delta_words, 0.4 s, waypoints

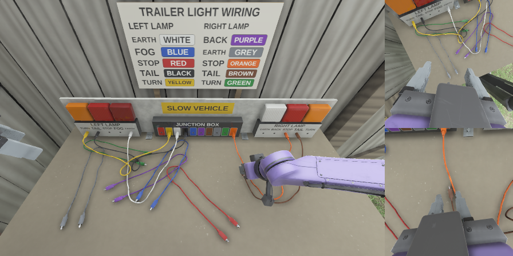R 202 554 319, -9 87 49, 98 0 19, 31. L -401 317 249, 20 93 32, 84 0 -55, 80. Base. Head 0 46. Camera 620, 0 72 69, 100 0 0

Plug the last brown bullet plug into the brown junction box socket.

R down 47 away 8 cw 1 close 4 L right 0 B500500500
